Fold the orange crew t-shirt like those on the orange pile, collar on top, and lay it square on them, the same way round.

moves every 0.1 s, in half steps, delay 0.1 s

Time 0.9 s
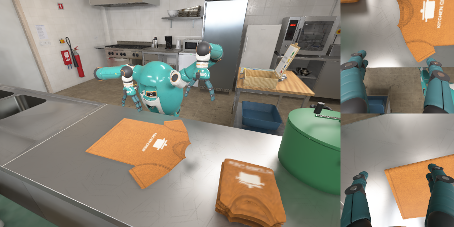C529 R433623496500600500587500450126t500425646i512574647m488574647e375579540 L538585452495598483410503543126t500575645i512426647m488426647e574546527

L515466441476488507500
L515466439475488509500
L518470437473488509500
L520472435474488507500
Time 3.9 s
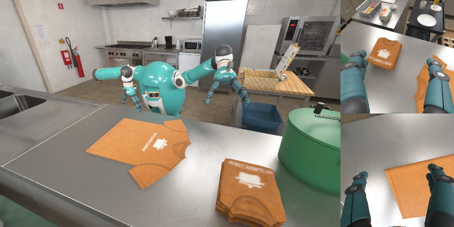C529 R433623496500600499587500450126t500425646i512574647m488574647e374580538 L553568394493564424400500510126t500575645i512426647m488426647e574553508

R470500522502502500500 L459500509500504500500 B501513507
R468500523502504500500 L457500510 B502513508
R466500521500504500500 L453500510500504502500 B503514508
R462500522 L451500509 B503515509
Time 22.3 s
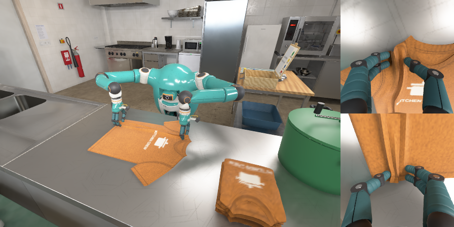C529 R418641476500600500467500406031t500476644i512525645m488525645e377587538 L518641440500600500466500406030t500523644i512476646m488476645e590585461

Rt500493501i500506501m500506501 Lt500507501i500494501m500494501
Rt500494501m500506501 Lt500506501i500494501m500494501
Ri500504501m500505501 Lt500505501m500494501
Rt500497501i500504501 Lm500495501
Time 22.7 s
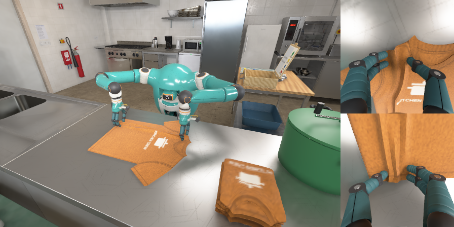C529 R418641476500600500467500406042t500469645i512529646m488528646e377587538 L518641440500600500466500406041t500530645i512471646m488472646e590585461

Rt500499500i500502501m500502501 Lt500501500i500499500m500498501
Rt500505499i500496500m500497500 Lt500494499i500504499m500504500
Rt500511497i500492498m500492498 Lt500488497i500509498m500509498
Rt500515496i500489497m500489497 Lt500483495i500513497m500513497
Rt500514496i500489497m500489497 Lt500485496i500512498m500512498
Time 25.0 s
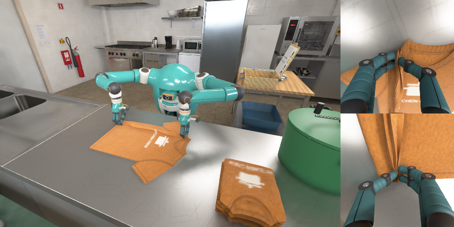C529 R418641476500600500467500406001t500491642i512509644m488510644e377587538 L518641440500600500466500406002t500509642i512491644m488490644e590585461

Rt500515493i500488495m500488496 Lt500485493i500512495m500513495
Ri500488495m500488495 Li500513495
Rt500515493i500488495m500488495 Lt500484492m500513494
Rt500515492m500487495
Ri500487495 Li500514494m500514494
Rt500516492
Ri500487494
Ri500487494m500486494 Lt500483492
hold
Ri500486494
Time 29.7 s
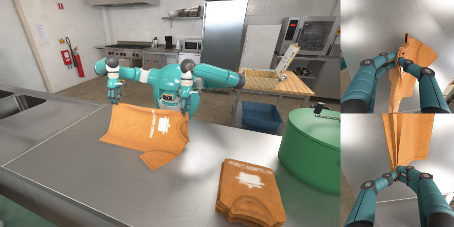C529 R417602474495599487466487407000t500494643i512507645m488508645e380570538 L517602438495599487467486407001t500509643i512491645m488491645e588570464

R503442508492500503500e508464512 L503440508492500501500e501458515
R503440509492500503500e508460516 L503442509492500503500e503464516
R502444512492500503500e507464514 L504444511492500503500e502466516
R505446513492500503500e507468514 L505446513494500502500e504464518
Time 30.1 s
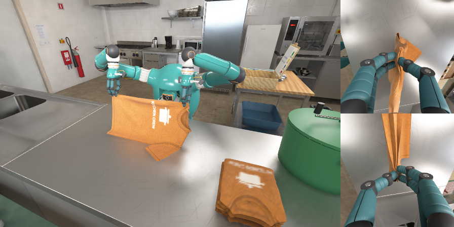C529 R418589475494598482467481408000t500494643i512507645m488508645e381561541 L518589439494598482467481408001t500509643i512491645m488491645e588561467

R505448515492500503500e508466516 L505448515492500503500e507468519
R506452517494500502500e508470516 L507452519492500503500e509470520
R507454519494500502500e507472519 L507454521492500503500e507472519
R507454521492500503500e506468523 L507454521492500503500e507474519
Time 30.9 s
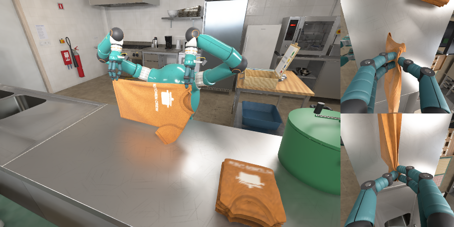C529 R421568483490595471468469410000t500494643i512507645m488508645e384549549 L521568447490595471468469411000t500509643i512492645m488491645e591549475

R511468530493500505500 L511468530494500502500e510486516
R511470530494500502500 L511468530494500502500
R511472532494500502500 L511472532492500503500
R512476534492500503500 L512476534492500503500
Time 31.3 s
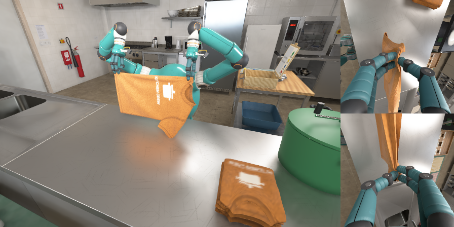C529 R423561489488593466469464412000t500494643i512507645m488508645e384546552 L523561453488593466468464412000t500509643i512492645m488491645e594545479

R512476534492500503500 L512476534492500503500
R513478536494500502500 L513478536492500503500
R513480538494500502500 L513482536494500502500t500482490
R513484538492500503500 L513484538494500502500
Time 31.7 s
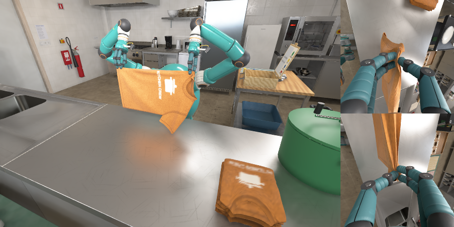C529 R426556497486591461470458414000t500494643i512507645m488508645e384544556 L526556461486591460469458415000t500509643i512492645m488491645e597544482

R512486538492500503500 L514486540494500502500
R512488540494500502500 L513488542492500503500
R515490541494500502500 L512490540492500503500
R514494540492500503500 L514492540494500502500
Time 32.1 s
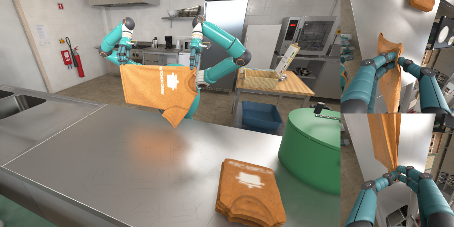C529 R428552505484588456470453417000t500494643i512507645m488509645e384543560 L529552470484588455470453417000t500509643i512492645m488491645e599542485

R513494536494500502500 L513494536494500502500
R511496532496500501500 L512496534494500502500
R511498530496500501500 L511498530496500501500
R509500526496500501500 L509500524498500501500
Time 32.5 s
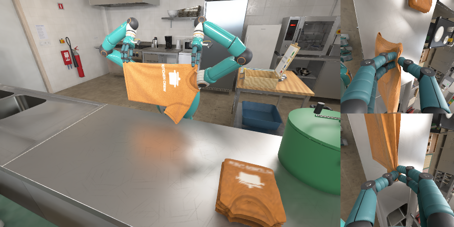C529 R431551513483586451471448419000t500494643i512507645m488509645e384542564 L532551478483585451471448420000t500509643i512492645m488491645e602542488

R507500521496500501500 L507500521498500501500
R505500515 L505500515498500501500
R504500511t500516491 L504500511498500501500
R502500506500500500500
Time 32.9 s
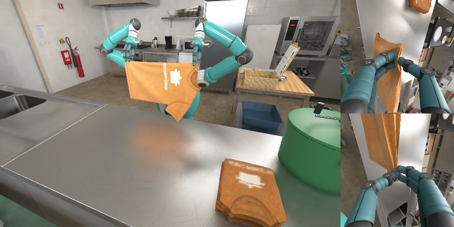C529 R433551518482584449472446421000t500494643i512507645m488509645e384542566 L533551482482584449472446421000t500509643i512492645m488491645e603541489

L501500502
hold
hold
hold
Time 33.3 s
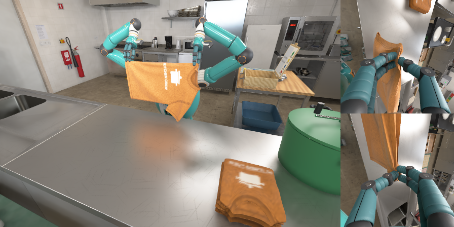C529 R433551519482584449472446421000t500494643i512507645m488509645e384542566 L534551483482584449472446421000t500509643i512492645m488491645e603541489

hold
hold
hold
hold
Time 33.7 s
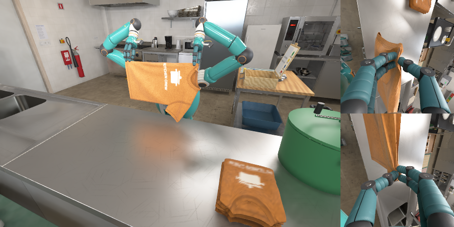C529 R433551519482584449472446421000t500494643i512507645m488509645e384542566 L534551483482584449472446421000t500509643i512492645m488491645e603541489

hold
hold
hold
hold
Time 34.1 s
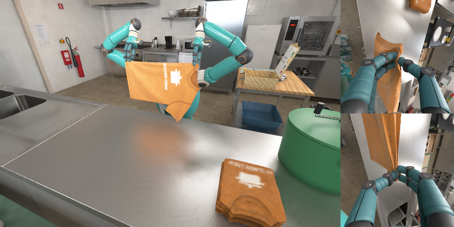C529 R433551519482584449472446421000t500494643i512507645m488509645e384542566 L534551483482584449472446421000t500509643i512492645m488491645e603541489

hold
R499502498 L499502496
R498502494 L497502492
R494504489 L496504489
R495506487502500499500 L495506487502500499500
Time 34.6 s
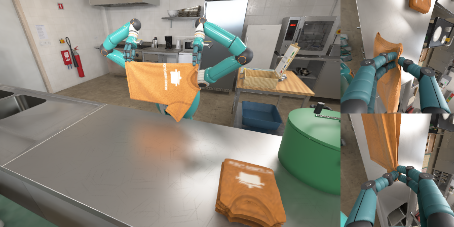C529 R433551518482584449472446421000t500494643i512507645m488509645e384542566 L533551482482584449472446421000t500509643i512492645m488491645e603541489

R494508483504500499500 L495508485504500499500
R493508481 L493508481
R493510479502500499500 L494510477502500499500
R491512476504500499500 L493514475504500499500
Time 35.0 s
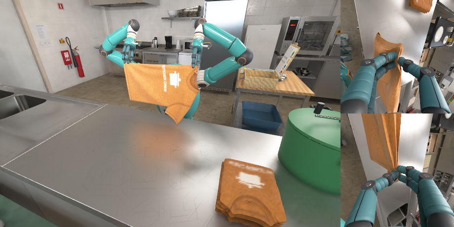C529 R432553514482585451471448420000t500494643i512507645m488509645e383543565 L532553478483585451471448420000t500509643i512492645m488491645e603542488

R490516472504500499500 L491516474504500499500
R489520470504500499500 L489518470504500499500
R489524468506500498500 L488522466506500498500
R487526464506500498500 L487526464506500498500
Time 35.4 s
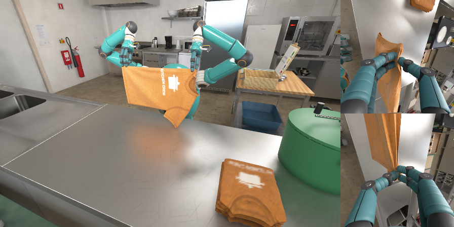C529 R430557508484587454471451418000t500494643i512507645m488509645e382545563 L530557472484587454470451418000t500509643i512492645m488491645e602544485

R487528462506500498500 L487530462506500498500
R487530462506500498500 L487530462504500499500
R487534462504500499500 L487532462504500499500
R487534462504500499500 L488534462506500498500e499510492
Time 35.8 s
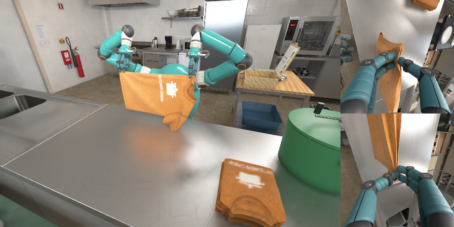C529 R427564500485589458470455416000t500494643i512507645m488509645e381548559 L527564464485589457470455416000t500509643i512492645m488491645e601547482

R487536462506500498500 L488536462506500500500
R486538460506500498500e498510488 L488536462504500499500
R486538460506500498500 L486540460506500498500
R487538462506500498500 L486540460506500498500
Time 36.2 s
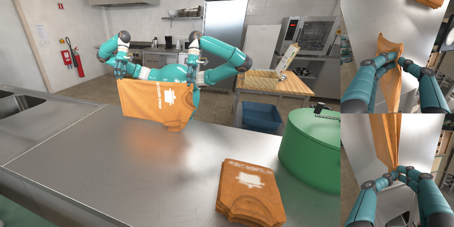C529 R424572491486591462469459414000t500494643i512507645m488509645e380551556 L524572455486591461469459414000t500509643i512492645m488491645e600550480

R487542462504500499500 L486542460506500498500
R487542462504500499500 L487542462504500499500
R487542462506500498500 L487542462504500499500
R486544460506500498500 L488542462506500498500
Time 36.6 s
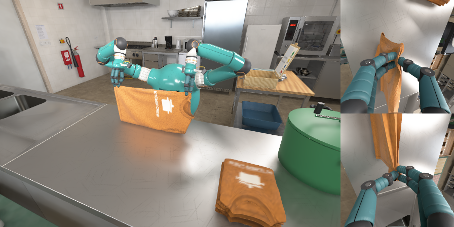C529 R420581483488593466469463412000t500494643i512507645m488509645e380554553 L521581447488593465469463412000t500509643i512492645m488491645e597553476

R486544460504500499500 L488544460506500498500
R487544462504500499500 L486544460504500499500
R487544462506500498500 L487546462504500499500
R487544462506500498500 L487546462506500498500
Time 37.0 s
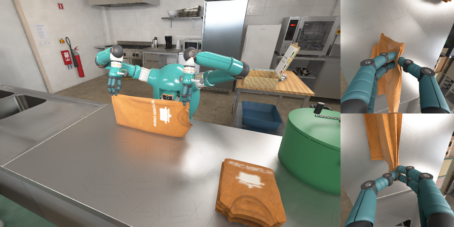C529 R417591474489595470468468411000t500494643i512507645m488509645e379558548 L518591438489595469468467411000t500509643i512492645m488491645e594557472

R487546462506500498500e503514480 L487544462506500498500
R487546462504500499500e505512479 L487546462506500498500e483510487
R487544462504500499500 L489546464504500499500e485514486
R487544464506500498500 L489542464504500499500t500482491e479516484
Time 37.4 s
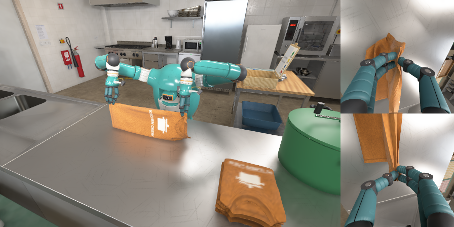C529 R414601466490596474468472410000t500494643i512507645m488508645e380562542 L515601430491596474467472410000t500509643i512492645m488491645e590560468

R487546464506500498500 L487546462506500498500
R487546462506500498500 L487546464506500498500
R487542462504500499500 L487542464504500499500m500515493
R488544466504500499500 L489544464504500499500
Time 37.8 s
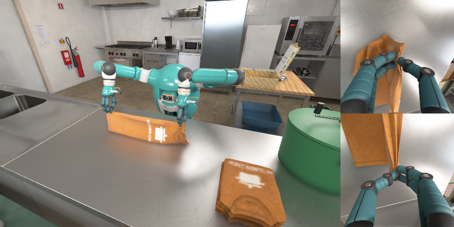C529 R411611458492597478467477408000t500494643i512507645m488508645e382566536 L512611422492597478467477409000t500508643i512492645m488491646e585564464

R488544466506500498500 L489544464506500498500
R487542464506500498500 L488542466506500498500
R488542466504500499500 L488540466504500499500
R489540468504500499500 L488540466504500499500
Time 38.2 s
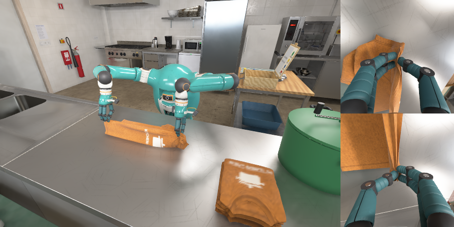C529 R409621450494598482467481407000t500494643i512507645m488508645e384571529 L509621414494598482467481408000t500508643i512492645m488491646e579569461

R489538468506500498500 L489538468506500498500
R489536468506500498500e521516469 L489538470506500498500
R489534470504500499500e520510474 L491534469504500499500
R491530474504500499500 L492530473504500499500
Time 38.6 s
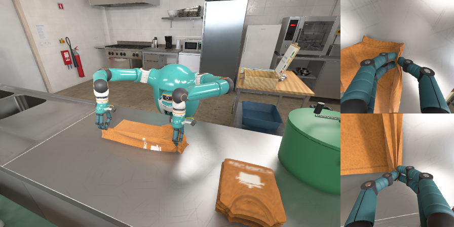C529 R406629443495599487467486407000t500494643i512507645m488508645e388576523 L506629407495599487466486407000t500508643i512492645m488491646e572574458

R492526477 L492524477504500499500
R493524479504500499500 L493524479504500499500
R493518481 L493520481
R495516485502500499500 L495516485502500499500
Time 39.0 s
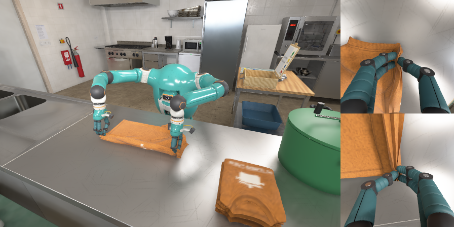C529 R404635438497599490467489406000t500494643i512507645m488508645e393579518 L505635402496599490466489407000t500508643i512492645m488491646e565578456

R495512487 L495512487
R496510489502500499500 L496512489501500497500
R497510491 L497510491
R497508492503500501500 L498506494502500499500
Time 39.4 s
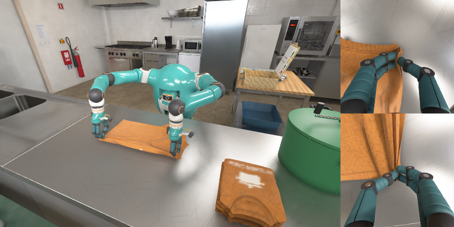C529 R403638435497600491467491406000t500494643i512507645m488508645e396581515 L504638399497600491466491406000t500508643i512492645m488491646e561580456

L501502496
hold
hold
hold
R499500498t500515492i500488494m500487494 L499500498t500484492i500513495m500514494
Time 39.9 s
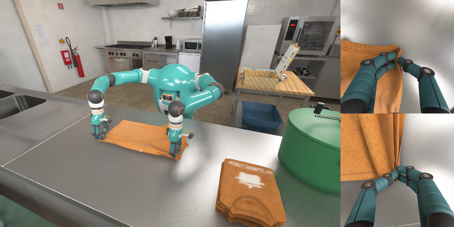C529 R403638435497600492467491406000t500494643i512507645m488508645e397582513 L503638399497600492466491406000t500508643i512492645m488491646e559581455

R499498496t500505497i500496498m500495497 L499498496t500493497i500505498m500506497
R499498496t500494502i500505501m500504501 Lt500504501i500497501m500498500
R499498496t500490502i500508501m500506501 L499498496t500508502i500493501m500494501
R499498496t500485503i500513502m500511502 L499498496t500513502i500489501m500490501
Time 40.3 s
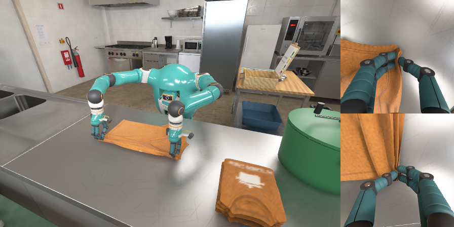C529 R403638434497600492467491406001t500491644i512509645m488510645e398582513 L503638398497600492466491406003t500510644i512490646m488489646e558581455

R499498496t500492502i500507501m500506501 L497498497t500508502i500493501m500494501
R501498496t500492500i500508500m500508500 L499498496t500508500i500492500m500492500
R501498496t500497500i500504500m500504500 L499498496t500503500i500496500m500496500
R499498496t500493500i500507500m500508500 L499498496t500507500i500493500m500493500
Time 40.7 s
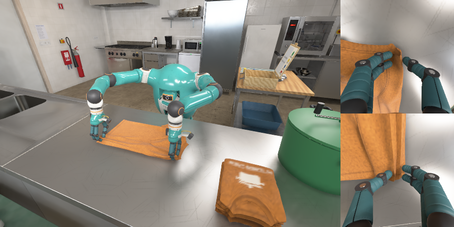C529 R403637433497600492467491406023t500479646i512519646m488519647e399582512 L503638397497600492466491406024t500521646i512480647m488481647e557581455

R499498496t500496500i500504500m500504500 L499498496t500503500i500496500m500496500
R499498496t500494500i500506500m500506500 L499498496t500505500i500495500m500495500
R499498496 L499498496
R499498496 L499498496
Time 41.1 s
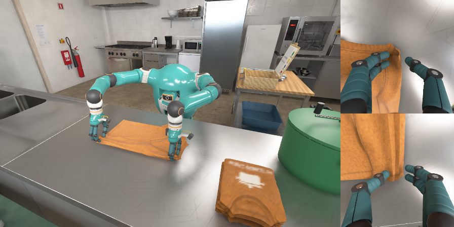C529 R402637432497600492467491406035t500473646i512525647m488525647e400582511 L503637396497600492466491406035t500527646i512475647m488475647e556581455

R499496496 L499496496m500498500
R499492498 L499492498i500499500
R500486500t500499500i500501500m500501500 L500486500t500501500i500498500
R501478502502500499500 L501478502502500499500m500499500
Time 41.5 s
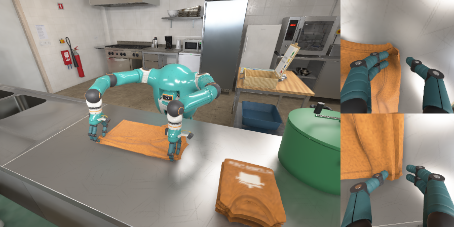C529 R402636432497600492467491406039t500471646i512527647m488527647e400581511 L502636396497600492466491406038t500528646i512473647m488473647e555580455

R501470502t500498500i500502500m500502500 L501470502t500502500i500498500m500498500
R503464503t500499500 L499464504502500499500
R503462509502500499500t500498500i500502500m500502500 L501460508t500502500i500498500m500498500
R507460513 L501460515502500499500
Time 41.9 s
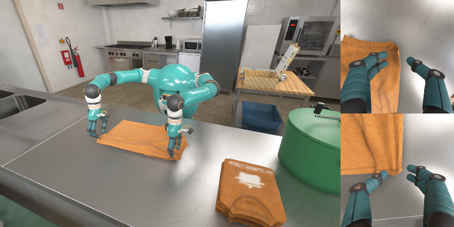C529 R403629432497600493467492406042t500470646i512529647m488529647e401579511 L502629397497600493466492406042t500530646i512471647m488471647e554578456

R508460516502500499500t500498500i500502500m500502500 L503462520t500502500i500498500m500498500
R509462520504500499500 L504462524502500499500
R511464526t500498500i500502500m500502500 L505464526504500499500t500503500i500498500m500498500
R515468529502500499500m500502500e483478519 L505466532m500498500
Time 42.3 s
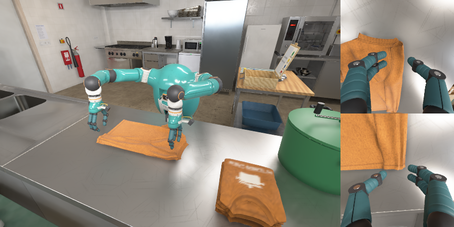C529 R405620436498600495467494406046t500468646i512531647m488531647e400574512 L503620401498600494466494406045t500532646i512469647m488469647e556573457

R514468533504502499500t500498500i500502500m500503500e483478523 L505468537502500499500t500502500i500498500m500497500
R518470538t500498500i500502500m500502500e481478524 L508470542504500499500i500498500m500498500
R519474542t500497500i500503500m500502500 L508474546t500502500i500497500m500498500
R521474546502500499500t500498500i500502500 L507472550i500498500
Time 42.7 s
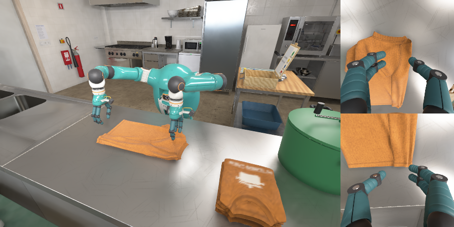C529 R408613444498600496466496406050t500466646i512533647m488533647e396570517 L505613410499600496466496406050t500534646i512467647m488467647e562569458

R523476551504500499500t500498500i500502500m500502500 L509478554504500499500t500503500i500498500m500498500
R526476554504500499500m500502500 L508478559m500498500
R526480556t500498500i500502500m500503500 L510480562t500502500i500498500m500497500
R528484560503500497500i500502500m500502500 L512482568504500501500i500498500
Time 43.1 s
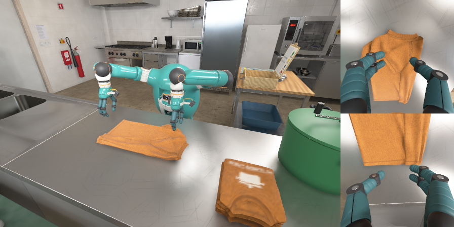C529 R414608456499600498466497406054t500464646i512535647m488535647e390567524 L507608422499600497466497406054t500537646i512465647m488465647e570565460

R528486562t500498500i500502500m500502500e480484535 L512486568t500502500i500498500m500498500e532482512
R526490556504500499500i500502500 L510488562504500499500i500498500
R524490549 L509490554m500499500
R518494538t500499500m500501500 L508494540
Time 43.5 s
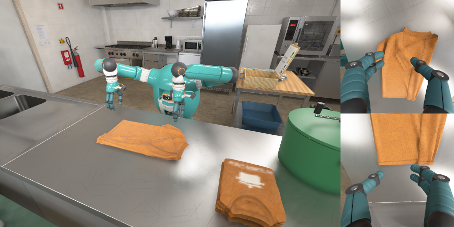C529 R420605469499600499466499406057t500462646i512537646m488537647e386564532 L509605437500600499466499406058t500538646i512463647m488463647e577562463

R511498526 L506498528
R507498513 L503498514
R501498504502500499500 L499500504502500499500
R500500500
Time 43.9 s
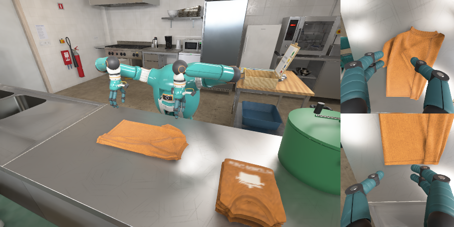C529 R422605474500600499466499406058t500462646i512537646m488537647e384563535 L511605442500600499466499406058t500538646i512463647m488463647e581561464

hold
R500502500
R501504504 L498502507500502500500
R501508510t500501500i500499500m500499500 L495506517500504500500t500499500i500501500m500501500
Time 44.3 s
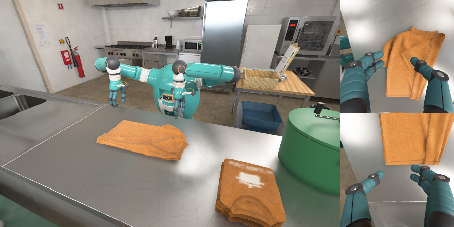C529 R422605474500600500466500406058t500462646i512537646m488537647e384563535 L510605442500600500466500406058t500538646i512463647m488463647e580561464

R502514516t500504500i500497500m500497500 L494512525500506500500
R503520520t500503500 L493516534500508500500
R504526524t500505499i500496499m500496499 L493518539500510500500t500496500i500503500m500503500
R504528524t500502500i500497500m500497500 L493522539500510500500t500498500i500502500m500502500
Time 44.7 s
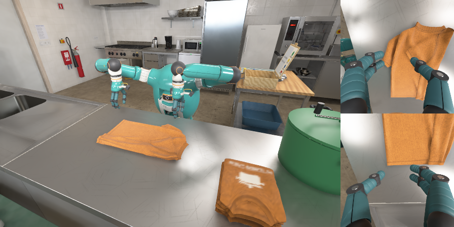C529 R423609477500600500466500406053t500464646i512535646m488535647e382564537 L509608448500600500461500408057t500538646i512463647m488464647e581562464

R504530522t500504500i500497500m500497500 L492524537500510500500t500496499i500503499m500503499
R504532522t500502500 L492526532501512502500t500499500i500502500m500502500
R503534520t500504500i500497500m500497500 L494528530503512501500t500496500i500503500m500502500
R502534518t500502500 L495528527502512499500t500500501i500500501m500500501
